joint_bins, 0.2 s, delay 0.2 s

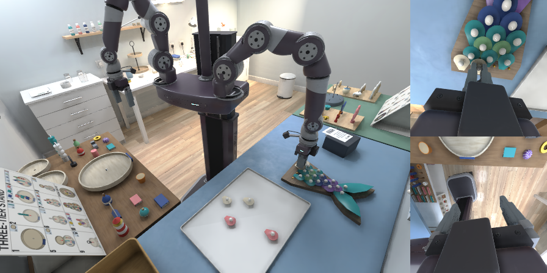R joints 27 -6 28 132 0 27 -27, 259 -288 1100, 0 0 -100, 0 -100 0, 94. L joints 99 45 45 81 -1 8 -21, 5 531 846, 0 0 -100, 98 -21 0, 12. Torso joints 833. Base. Camera 753 564 1489, -65 -49 -58, -55 83 -8

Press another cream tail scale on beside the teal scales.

127 128 128 128 128 128 129 255 128 133 127 124 128 128 128 0 128 128 128 128
